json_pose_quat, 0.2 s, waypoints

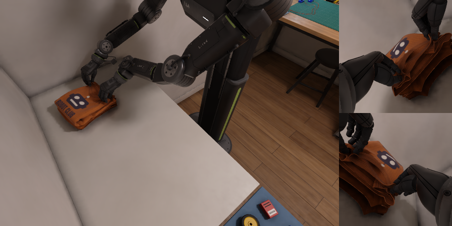R 544 -274 65, 32 13 -94, 86 37 34, 0, tips 9 32 106, 14 44 106, 1 42 107, -10 38 102, -23 40 92. L 502 -145 65, 33 1 -94, -94 -4 -33, 8, tips 12 -28 104, 19 -47 106, 3 -52 106, -11 -50 103, -26 -53 93. Base. Camera 529 539 738, -29 -54 -79, -88 48 -1
{"right": {"position": [0.544, -0.274, 0.065], "rotation": [0.097, 0.542, 0.822, 0.145], "gripper": 0.000, "thumb": [0.009, 0.032, 0.106], "index": [0.014, 0.044, 0.106], "middle": [0.001, 0.042, 0.107], "ring": [-0.010, 0.038, 0.102], "little": [-0.023, 0.040, 0.092]}, "left": {"position": [0.502, -0.145, 0.065], "rotation": [0.120, -0.713, 0.681, -0.115], "gripper": 0.008, "thumb": [0.012, -0.028, 0.104], "index": [0.019, -0.047, 0.106], "middle": [0.003, -0.052, 0.106], "ring": [-0.011, -0.050, 0.103], "little": [-0.026, -0.053, 0.093]}, "base": [0.000, 0.000, 0.000]}

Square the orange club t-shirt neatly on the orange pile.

{"right": {"thumb": [0.015, 0.056, 0.098], "index": [0.016, 0.031, 0.101], "middle": [0.003, 0.034, 0.103], "little": [-0.024, 0.041, 0.092]}, "left": {"position": [0.496, -0.146, 0.065], "rotation": [0.109, -0.715, 0.682, -0.105], "gripper": 0.039, "thumb": [0.013, -0.014, 0.105], "index": [0.017, -0.067, 0.104], "middle": [0.004, -0.066, 0.104], "ring": [-0.012, -0.061, 0.103], "little": [-0.024, -0.063, 0.092]}}
